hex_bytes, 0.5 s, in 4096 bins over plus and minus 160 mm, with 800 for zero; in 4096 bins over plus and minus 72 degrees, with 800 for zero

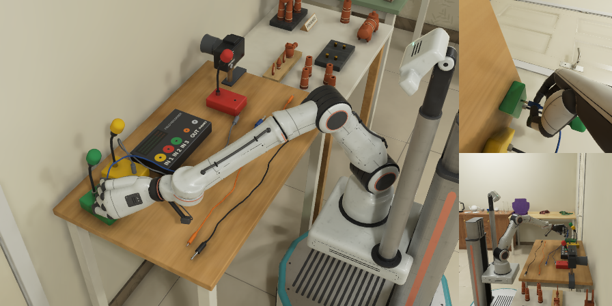R -351 1185 1091, -55 43 71, -79 0 -61, 1, tips 26 50 155, 26 80 157, 9 65 89, -15 61 79, -31 59 72. Base. Camera 1266, 0 69 73, 100 0 0

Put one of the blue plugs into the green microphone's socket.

8ED7FA86B7F7802813FF880787C7C581B7967C78007F57FB80580680A800800800800800800
